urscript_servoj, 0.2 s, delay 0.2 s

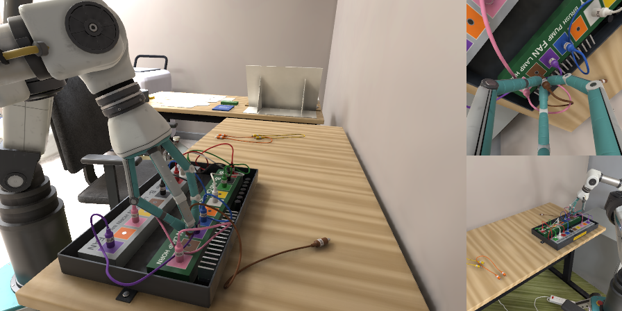R joints 115 133 -83 134 -95 84 -153, 304 -516 78, 35 -16 -92, 83 -41 38, 8, tips 0 -10 198, 9 6 199, -8 3 199. Torso joints 154. Base. Camera 187 -887 346, 44 82 -36, 89 -46 2
servoj([2.0085, 2.3172, -1.4532, 2.3412, -1.6646, 1.4701, -2.6677])
rq_move(244)
set_thumb([0.000, -0.010, 0.198])
set_index([0.009, 0.006, 0.199])
set_middle([-0.008, 0.003, 0.199])
set_torso([0.154])
set_base([0.000, 0.000, 0.0000])

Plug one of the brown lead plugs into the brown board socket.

servoj([2.0307, 2.3574, -1.5152, 2.3395, -1.6861, 1.4223, -2.7072])
rq_move(238)
set_thumb([0.000, 0.005, 0.192])
set_index([-0.013, -0.008, 0.189])
set_middle([0.014, -0.008, 0.188])
set_base([0.000, 0.000, 0.0002])
